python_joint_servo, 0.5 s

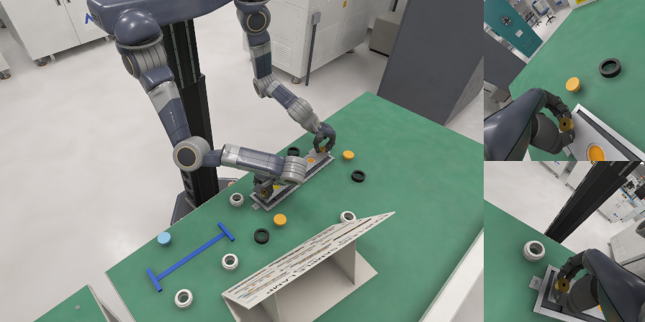R joints 1 45 -45 50 56 -114 -134, 423 -57 48, 0 0 -100, -99 16 0, 18, tips 16 31 124, 24 63 125, 6 65 125, -10 40 61, -21 39 55. L joints 59 12 -79 98 -25 -97 83, 422 259 47, 0 0 -100, -38 -92 0, 18, tips 16 -30 124, 24 -62 125, 6 -63 125, -10 -40 61, -21 -40 56. Torso joints 658. Base. Camera 891 -544 906, -53 45 -72, 66 75 -3
right.servo_j([0.023, 0.794, -0.789, 0.878, 0.977, -1.981, -2.342])
right.gripper.move(0.018)
right.move_thumb(0.016, 0.031, 0.124)
right.move_index(0.024, 0.063, 0.125)
right.move_middle(0.006, 0.065, 0.125)
right.move_ring(-0.010, 0.040, 0.061)
right.move_little(-0.021, 0.039, 0.055)
left.servo_j([1.036, 0.208, -1.377, 1.709, -0.443, -1.701, 1.452])
left.gripper.move(0.018)
left.move_thumb(0.016, -0.030, 0.124)
left.move_index(0.024, -0.062, 0.125)
left.move_middle(0.006, -0.063, 0.125)
left.move_ring(-0.010, -0.040, 0.061)
left.move_little(-0.021, -0.040, 0.056)
torso.move(0.658)
base.move(0.000, 0.000, 0.000)

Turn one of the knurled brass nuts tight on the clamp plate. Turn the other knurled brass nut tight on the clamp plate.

right.servo_j([0.166, 0.604, -0.622, 1.115, 0.955, -1.827, -1.844])
right.gripper.move(0.003)
right.move_thumb(0.016, 0.046, 0.119)
right.move_index(0.023, 0.056, 0.123)
right.move_middle(0.006, 0.055, 0.122)
right.move_ring(-0.010, 0.041, 0.057)
right.move_little(-0.021, 0.040, 0.051)
left.servo_j([1.135, -0.236, -0.943, 1.873, -0.382, -1.114, 0.318])
left.gripper.move(0.003)
left.move_thumb(0.016, -0.049, 0.118)
left.move_index(0.022, -0.052, 0.121)
left.move_middle(0.006, -0.054, 0.121)
left.move_ring(-0.010, -0.041, 0.058)
left.move_little(-0.021, -0.041, 0.053)
